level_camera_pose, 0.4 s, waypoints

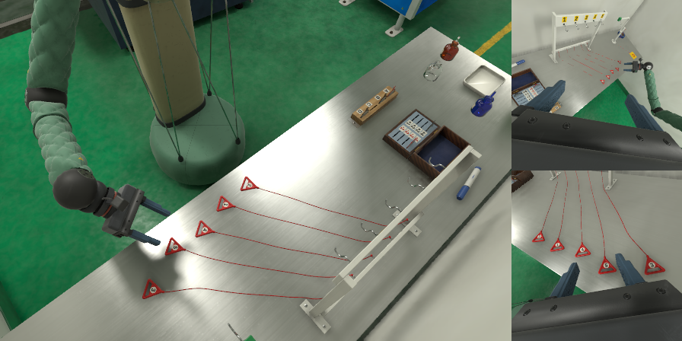R -214 822 308, 75 65 -16, -18 -4 -98, 67. L 311 391 768, -30 63 -72, -95 -27 16, 110. Camera 1767, 2 87 50, 100 -3 0
R446706327575565484482496402067 L578598442470563428405473516110

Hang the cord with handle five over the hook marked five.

R447717320575564484479500402067
